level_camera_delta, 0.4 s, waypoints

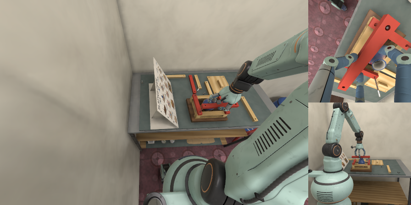R 375 541 326, 0 100 1, -5 -1 100, 58, tips 0 -13 146, 42 25 147, -42 25 147. Base. Camera 737, 0 84 54, 100 0 0

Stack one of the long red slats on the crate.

R500539500501499500485t500505498i500496500m500496500 B500500500
